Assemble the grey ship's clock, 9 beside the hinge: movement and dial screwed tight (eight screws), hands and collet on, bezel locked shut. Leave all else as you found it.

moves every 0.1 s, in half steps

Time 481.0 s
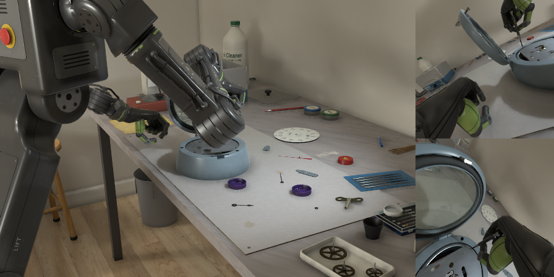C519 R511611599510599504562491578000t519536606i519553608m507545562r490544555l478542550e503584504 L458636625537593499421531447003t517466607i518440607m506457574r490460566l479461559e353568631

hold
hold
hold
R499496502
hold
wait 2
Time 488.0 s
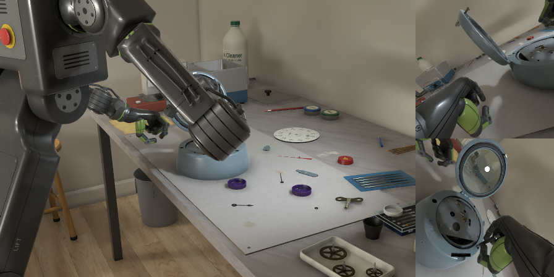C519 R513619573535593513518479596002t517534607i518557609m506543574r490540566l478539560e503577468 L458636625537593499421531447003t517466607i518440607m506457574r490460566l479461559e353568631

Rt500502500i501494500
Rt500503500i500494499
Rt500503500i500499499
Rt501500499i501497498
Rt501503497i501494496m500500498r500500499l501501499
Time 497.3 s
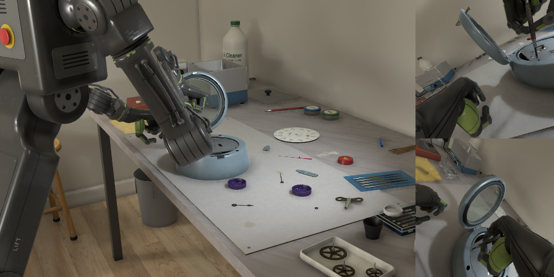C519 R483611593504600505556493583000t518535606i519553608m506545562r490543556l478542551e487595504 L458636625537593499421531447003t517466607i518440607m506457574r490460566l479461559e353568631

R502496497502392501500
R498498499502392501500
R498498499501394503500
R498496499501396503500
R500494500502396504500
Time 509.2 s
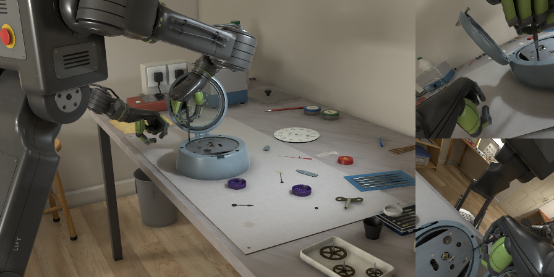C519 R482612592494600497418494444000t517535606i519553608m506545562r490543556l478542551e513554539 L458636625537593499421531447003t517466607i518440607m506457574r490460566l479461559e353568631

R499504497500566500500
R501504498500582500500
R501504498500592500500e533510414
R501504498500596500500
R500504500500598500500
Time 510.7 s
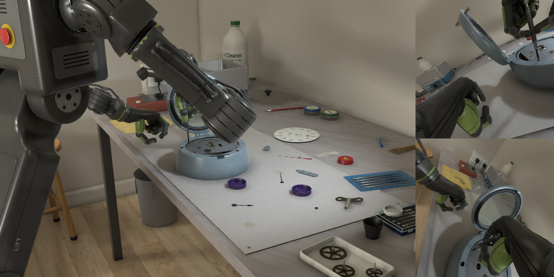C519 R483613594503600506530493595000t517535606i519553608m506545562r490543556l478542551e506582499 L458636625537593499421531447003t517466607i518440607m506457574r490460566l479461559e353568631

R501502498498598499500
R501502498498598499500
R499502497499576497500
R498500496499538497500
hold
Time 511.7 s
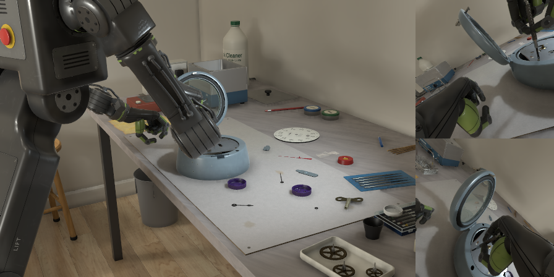C519 R483612593506600507577491563000t516535606i519553608m506545562r490543556l478542551e492591508 L458636625537593499421531447003t517466607i518440607m506457574r490460566l479461559e353568631

R501496498502396501500e592438427
R501496498501390503500
R499496497501392503500
R498496499502396501500
R500496500503404502500
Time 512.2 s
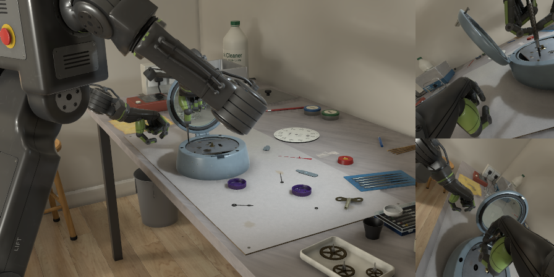C519 R483612593498600507490493599000t516535606i519553608m506545562r490543556l478542551e514572495 L458636625537593499421531447003t517466607i518440607m506457574r490460566l479461559e353568631

R502494501502410504500
R502494501501414503500
R501494503502414501500
R496496502502414501500
R496496499502406501500
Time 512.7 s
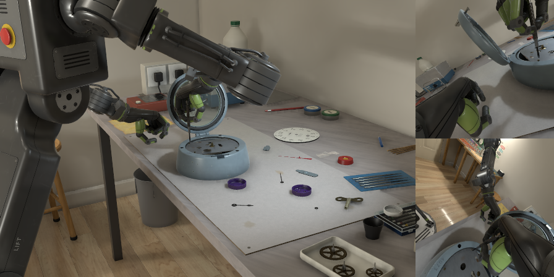C519 R483612593493600503420492560000t516535606i519553608m506545562r490543556l478542551e520563506 L458636625537593499421531447003t517466607i518440607m506457574r490460566l479461559e353568631

R497496498501398503500t503512494
R496496499501392503500
R496496499500392500500e471472615
R497496498501392498500
R499496497501396498500e459468600
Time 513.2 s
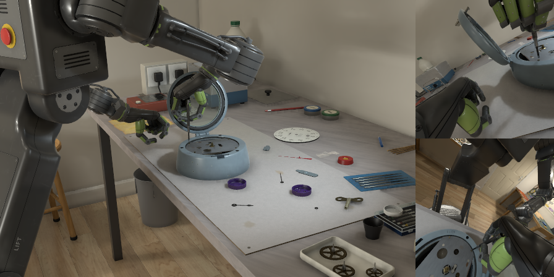C519 R482611593492600496406491467000t517535606i519553608m506545562r490543556l478542551e514558533 L458636625537593499421531447003t517466607i518440607m506457574r490460566l479461559e353568631

R499498497498432499500
R499496497498474499500
R501498496
hold
hold
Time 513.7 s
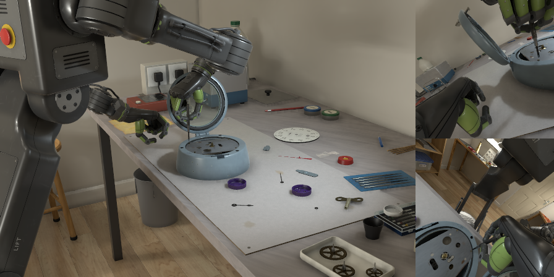C519 R482611592494600493421491440000t517535606i519553608m506545562r490543556l478542551e510556541 L458636625537593499421531447003t517466607i518440607m506457574r490460566l479461559e353568631

hold
hold
hold
hold
hold
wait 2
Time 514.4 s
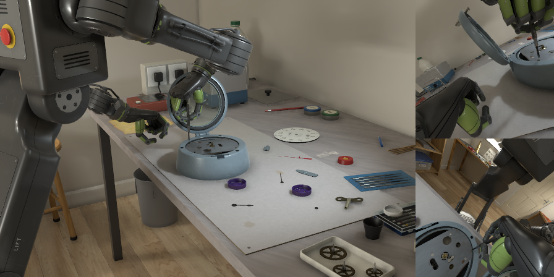C519 R482611592494600493420491440000t517535606i519553608m506545562r490543556l478542551e510556541 L458636625537593499421531447003t517466607i518440607m506457574r490460566l479461559e353568631

R498502499500480500500
R498506499500464500500e483478537
R497504501500474500500
hold
R499498497
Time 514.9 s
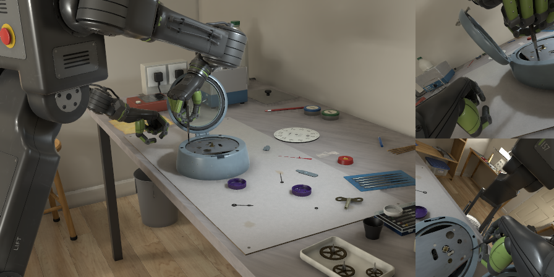C519 R482612593495600492432491427000t517535606i519553608m506545562r490543556l478542551e508553546 L458636625537593499421531447003t517466607i518440607m506457574r490460566l479461559e353568631

hold
hold
hold
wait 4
R501500498
R501502498500508500500
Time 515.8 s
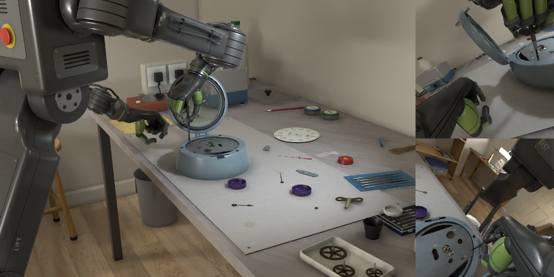C519 R482613593495600492431491428000t517535606i519553608m506545562r490543556l478542551e508553546 L458636625537593499421531447003t517466607i518440607m506457574r490460566l479461559e353568631

R499502497500520500500
R499504497501544498500
R501504498501570498500
R504502498502588501500e543516425
R502502497502596501500
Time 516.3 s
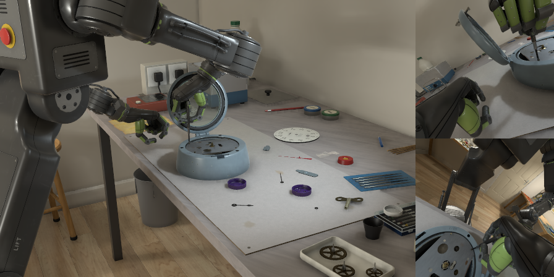C519 R482613593492600496403492477000t518535606i519553608m506545562r490543556l478542551e515556535 L458636625537593499421531447003t517466607i518440607m506457574r490460566l479461559e353568631

R502502497500600500500
R502502497500602500500
R502502497500602500500e529500399
R502504497500602500500
R501504496500594500500
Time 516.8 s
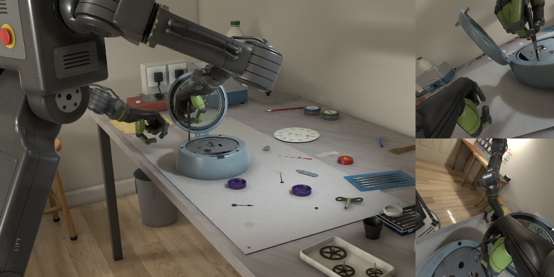C519 R483613594493600503424492564000t518535606i519553608m506545562r490543556l478542551e523557508 L458636625537593499421531447003t517466607i518440607m506457574r490460566l479461559e353568631

R499504494502584501500e498516434
R496504495502582501500e477552441
R498504496500582500500e460574452
R499504494500586500500
R499504494499594497500
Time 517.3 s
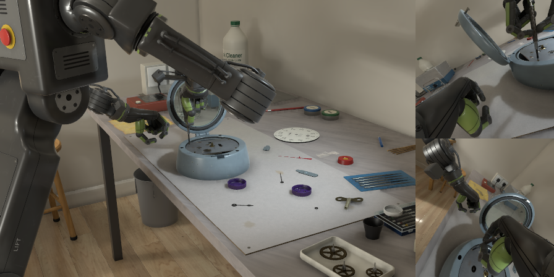C519 R483613593497600508492492599000t518535606i519553608m506545562r490543556l478542551e517569495 L458636624537593499421531447003t517466607i518440607m506457574r490460566l479461559e353568631

R499502497499600497500
R499502497501602498500
R499502497501602498500
R498502496498604499500
R496500495498594499500
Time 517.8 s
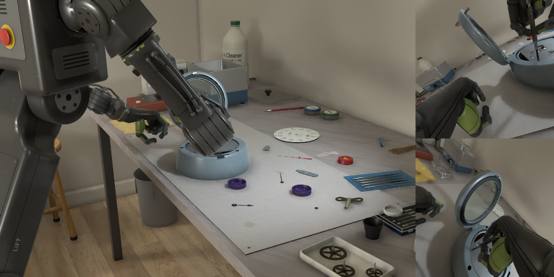C519 R484613593505600508575492566000t518535606i519553608m506545562r490543556l478542551e497589504 L458636625537593499421531447003t517466607i518440607m506457574r490460566l479461559e353568631

R495500497499556497500
R497500498499520497500
hold
R501500496
hold
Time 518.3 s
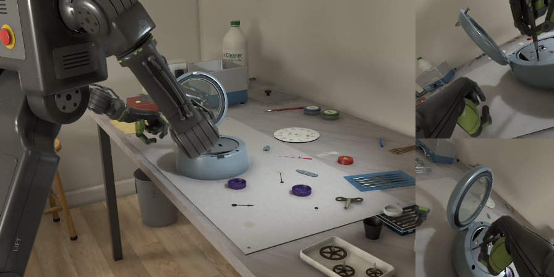C519 R483613592507600507585491552000t518535606i519553608m506545562r490543556l478542551e490592510 L458636625537593499421531447003t517466607i518440607m506457574r490460566l479461559e353568631

R500494500496500499500
R499488502494490498500
R498488503497452498500
R500494500500412500500e578456437
R502496497502394501500
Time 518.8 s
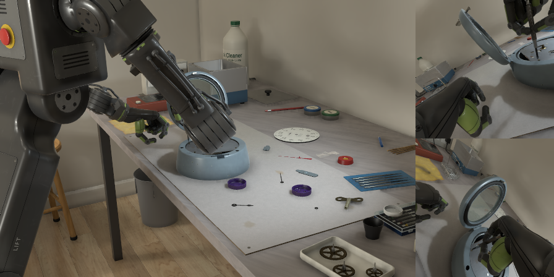C519 R483612593506600506553492584000t518535606i519553608m506545562r490543556l478542551e498588505 L458636625537593499421531447003t517466607i518440607m506457574r490460566l479461559e353568631

R501496496502392501500
R498498499501394503500
R498498499501398503500
R500496500502406504500
R500494500502414504500
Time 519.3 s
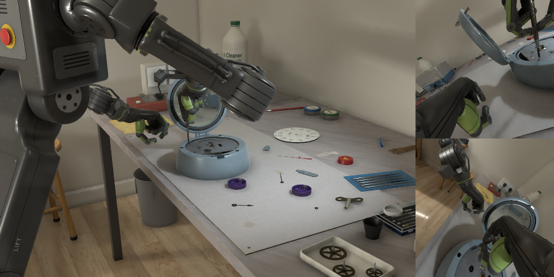C519 R483612593498600507464493593000t518535606i519553608m506545562r490543556l478542551e517568496 L458636625537593499421531447003t517466607i518440607m506457574r490460566l479461559e353568631

R500494500503418502500e531448533
R500496500502418501500
R500496500502416501500
R497496501501408503500
R496496499501398503500
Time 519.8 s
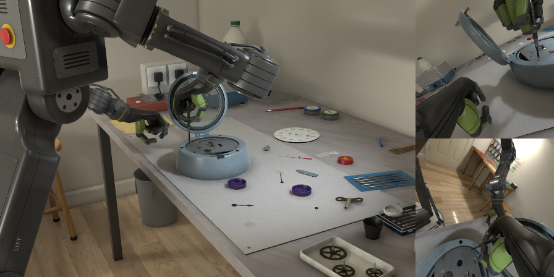C519 R483612593493600504408492537000t518535606i519553608m506545562r490543556l478542551e521561509 L458636625537593499421531447003t517466607i518440607m506457574r490460566l479461559e353568631

R496496499502394501500
R497496498500392500500
R498498496500392500500e466470612
R498498496500394500500
R499496497499428497500
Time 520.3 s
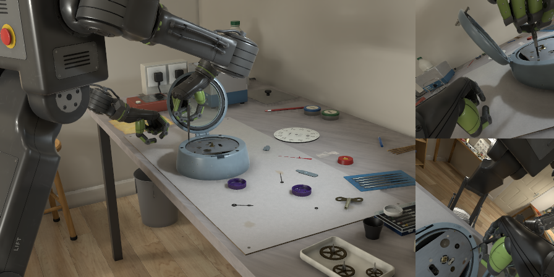C519 R482611593491600496417491445000t518535606i519553608m506545562r490543556l478542550e513556537 L458636625537593499421531447003t517466607i518440607m506457574r490460566l479461559e353568631

R498496496499470497500
R501498496
hold
hold
hold
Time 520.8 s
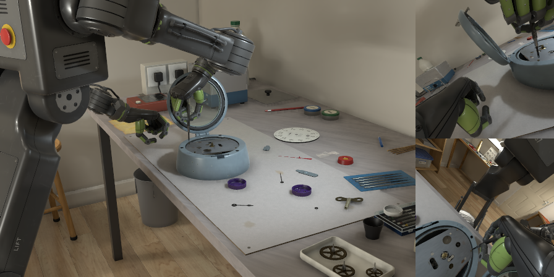C519 R482611592493600495421492440000t518535606i519553608m506545562r490543556l478542550e511555540 L458636625537593499421531447003t517466607i518440607m506457574r490460566l479461559e353568631

hold
hold
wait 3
R500502500500504500500
R500506500500506500500
hold
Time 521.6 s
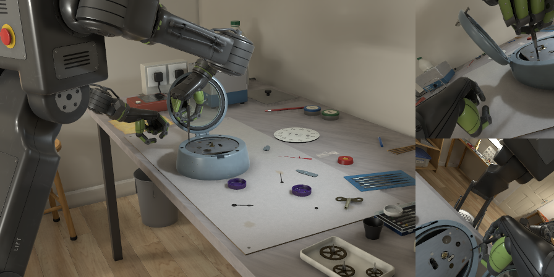C519 R482612593493600495419492442000t518535606i519553608m506545562r490543556l478542550e511556540 L458636625537593499421531447003t517466607i518440607m506457574r490460566l479461559e353568631

R501500498
hold
R499498497
hold
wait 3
R499500497
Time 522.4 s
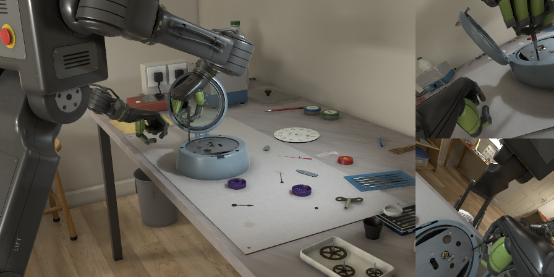C519 R482613593493600495419492442000t518535606i519553608m506545562r490543556l478542550e511556540 L458636625537593499421531447003t517466607i518440607m506457574r490460566l479461559e353568631

R499500497500502500500
R498502499500510500500
R498502499500520500500
R499502497500542500500
R502502497500564500500e530510441
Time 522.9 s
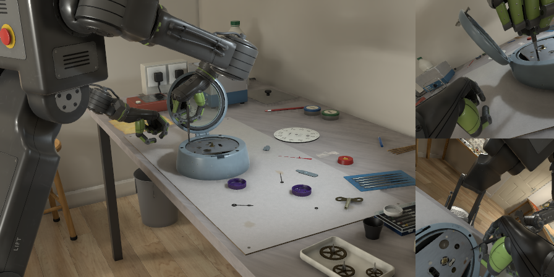C519 R482613593492600497408492462000t518535606i519553608m506545562r490543556l478542550e513558536 L458636625537593499421531447003t517466607i518440607m506457574r490460566l479461559e353568631

R502502497500582500500
R502502497500592500500
R502502497502596501500t501512494
R502502497503596499500
R501504498500594500500e519498414
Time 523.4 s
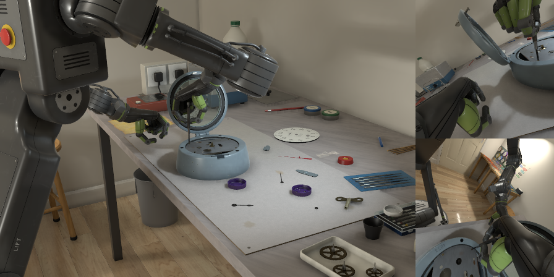C519 R483613593494600504411492544000t518535606i519553608m506545562r490543556l478542550e521561512 L458636625537593499421531447003t517466607i518440607m506457574r490460566l479461559e353568631

R499504497500592500500
R499502497500590500500e498514434
R498502496502588501500e471554440
R498504496500588500500e451578451
R499504497500590500500
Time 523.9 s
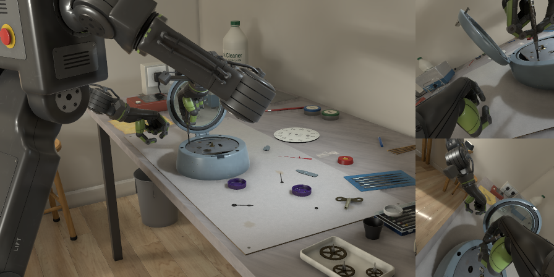C519 R483613593498600508472492596000t517535606i519553608m506545562r490543556l478542550e517569496 L458636625537593499421531447003t517466607i518440607m506457574r490460566l479461559e353568631

R499502497501592498500
R499502497501596498500
R499502497498596499500
R499502497498598499500
R499502497499598497500
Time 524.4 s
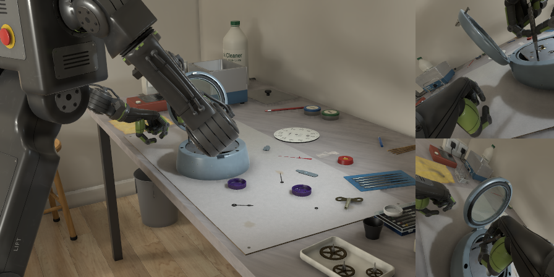C519 R484613593505600507556492582000t517535606i519553608m506545562r490543556l478542550e499587500 L458636625537593499421531447003t517466607i518440607m506457574r490460566l479461559e353568631

R498502496499596497500
R495500497498572499500
R495500497498534499500
R499500497
hold
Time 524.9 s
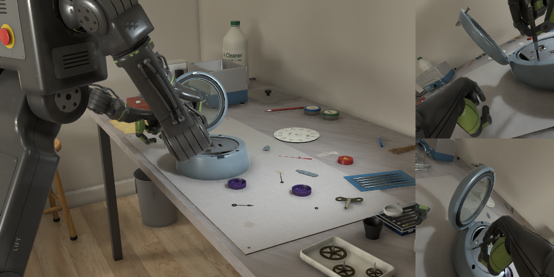C519 R483613593508600504585491552000t517535606i519553608m506545562r490543556l478542550e485595511 L458636625537593499421531447003t517466607i518440607m506457574r490460566l479461559e353568631

hold
R499496497
R498492499
R500488500498472499500
R502490501497428501500
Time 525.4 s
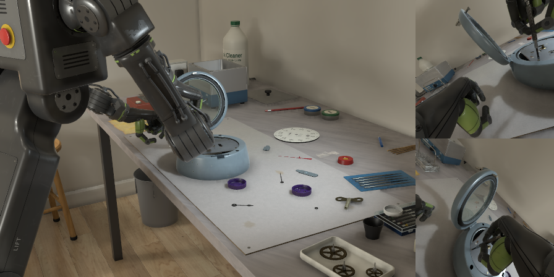C519 R483612593508600503576492565000t517535606i519553608m506545562r490543556l478542550e487594510 L458636625537593499421531447003t517466607i518440607m506457574r490460566l479461559e353568631

R501496498499402502500e593452430
R501498496502392501500
R499496497503392502500
R498498499501392503500
R498498499501396503500
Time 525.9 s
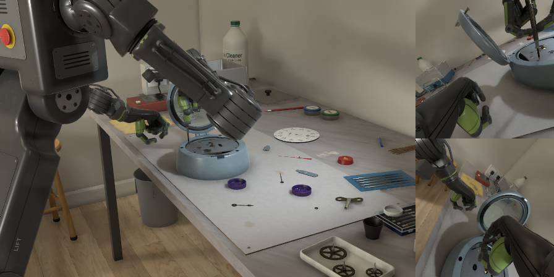C519 R483612593502600507486494599000t517535606i519553608m506545562r490543556l478542550e510577496 L458636625537593499421531447003t517466607i518440607m506457574r490460566l479461559e353568631

R500496500502404504500
R500494500502410504500
R500494500502408501500
R500496500502406501500
R497496501501402503500
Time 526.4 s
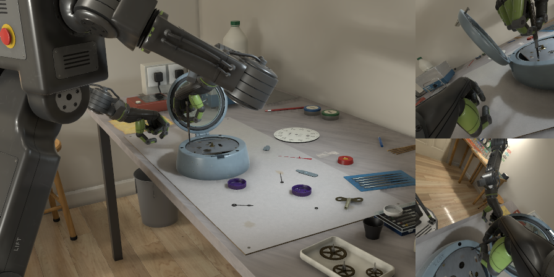C519 R483612593495600505416493553000t517535606i519553608m506545562r490543556l478542550e519565505 L458636625537593499421531447003t517466607i518440607m506457574r490460566l479461559e353568631

R496496499501396503500
R497496498502392501500
R497496498500392500500e477472610
R497498498500392500500
R498498496500396500500
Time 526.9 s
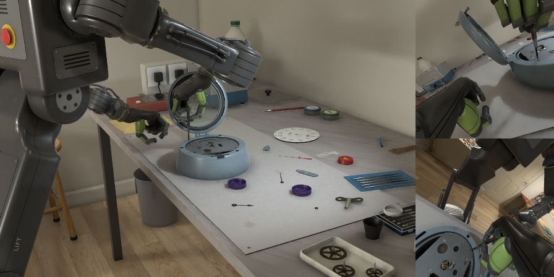C519 R482612593491600499410492458000t517535606i519553608m506545562r490543556l478542550e514560532 L458636625537593499421531447003t517466607i518440607m506457574r490460566l479461559e353568631

R498496496498432499500e472478563
R499496497499474497500
hold
hold
hold
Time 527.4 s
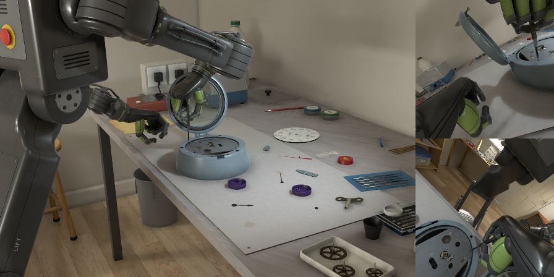C519 R482611592493600497420492440000t517535606i519553608m506545562r490543556l478542550e511557539 L458636625537593499421531447003t517466607i518440607m506457574r490460566l479461559e353568631

hold
hold
hold
hold
R502502497500502500500
R502506497
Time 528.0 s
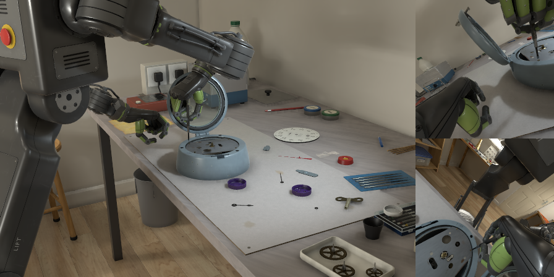C519 R482612592493600497420492441000t517535606i519553608m506545562r490543556l478542550e511558539 L458636625537593499421531447003t517466607i518440607m506457574r490460566l479461559e353568631

R501504498500502500500
hold
R499498497
hold
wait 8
R498500499500502500500
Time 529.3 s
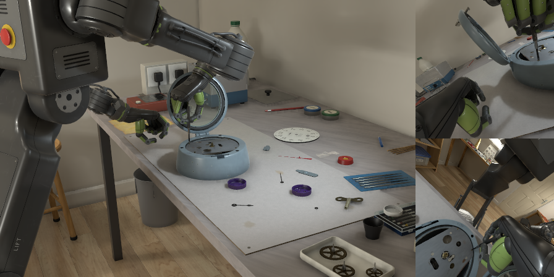C519 R482613592493600497419492441000t517535606i519553608m506545562r490543556l478542550e511558539 L458636625537593499421531447003t517466607i518440607m506457574r490460566l479461559e353568631

R498502499500510500500
R498502499500520500500
R501502498500542500500
R499502497500564500500
R501502496501582498500
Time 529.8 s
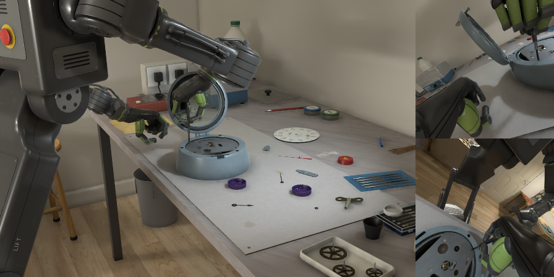C519 R482613593492600499403493476000t517535606i519553608m506545562r490543556l478542550e514561532 L458636625537593499421531447003t517466607i518440607m506457574r490460566l479461559e353568631

R499502497501592498500e531516407
R499504497502594501500
R501504498502596501500
R501504498500596500500
R499504497500596500500
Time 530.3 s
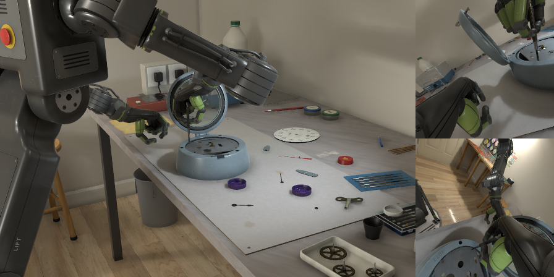C519 R483613593496600506420493560000t517535606i519553608m506545562r490543556l478542550e520564507 L458636625537593499421531447003t517466607i518440607m506457574r490460566l479461559e353568631

R497502498502592501500e492522432
R497502498502590501500e467552445
R499504497500590500500
R499502497500592500500e450562478
R498502499500592500500
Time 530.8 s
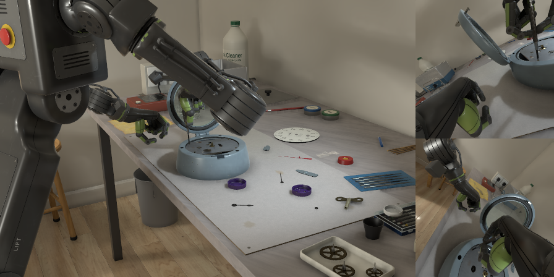C519 R483613593501600508492492599000t517535606i519553608m506545562r490543556l478542550e513575495 L458636625537593499421531447003t517466607i518440607m506457574r490460566l479461559e353568631

R498502499499596497500
R498502499499598497500
R498502499499598497500
R499502497498598499500
R499502497498594499500
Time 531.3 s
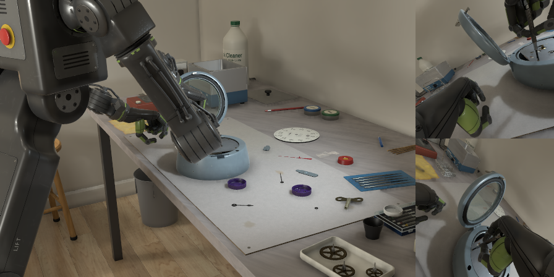C519 R483613593506600504573492568000t517535606i519553608m506545562r490543556l478542550e491593505 L458636625537593499421531447003t517466607i518440607m506457574r490460566l479461559e353568631

R498500496498564499500e444520552
R498500496498526499500
hold
hold
R499494497501500498500
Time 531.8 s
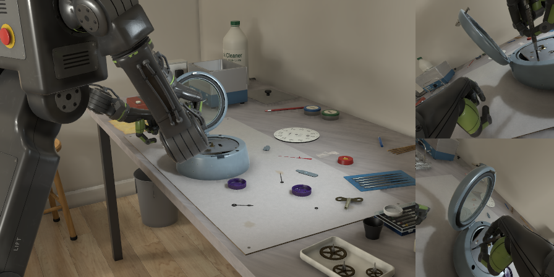C519 R483613593508600503585492552000t517535606i519553608m506545562r490543556l478542550e484595511 L458636625537593499421531447003t517466607i518440607m506457574r490460566l479461559e353568631

R499490497503492499500
R498490499502454501500
R501494498500414500500
R502496497502396501500e598446428
R499496497501392503500
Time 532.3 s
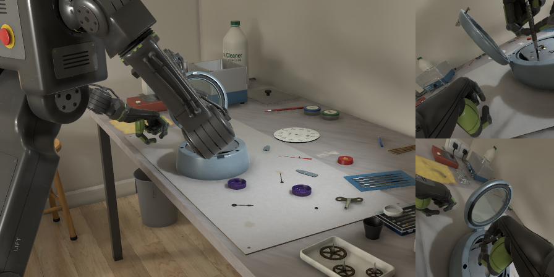C519 R483612593505600507538492592000t517535606i519553608m506545562r490543556l478542550e497589500 L458636625537593499421531447003t517466607i518440607m506457574r490460566l479461559e353568631

R498496499501392503500
R498498499501392503500
R498496499502400501500
R500494500503406502500
R500496500502408504500
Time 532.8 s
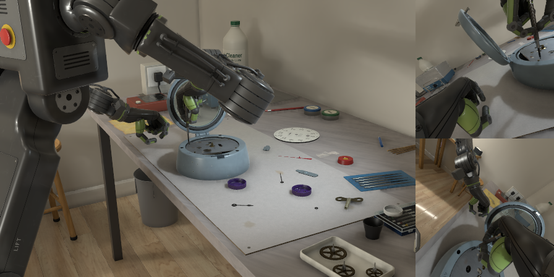C519 R483612593498600507448493585000t517535606i519553608m506545562r490543556l478542550e516570497 L458636625537593499421531447003t517466607i518440607m506457574r490460566l479461559e353568631

R500496500501408503500t501513493i503488492
R498496499501404503500
R497496501502400501500
R496496499502394501500
R495496497500392500500e481474612
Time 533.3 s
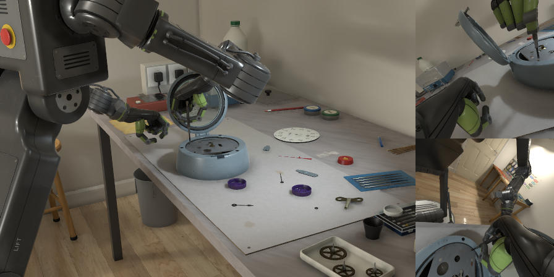C519 R482612593492600502401492508000t517535606i519553608m506545562r490543556l478542550e517565517 L458636625537593499421531447003t517466607i518440607m506457574r490460566l479461559e353568631

R497496498500392500500
R499496497500392500500e466466609
R499498497500410500500
R499496497500450500500
hold
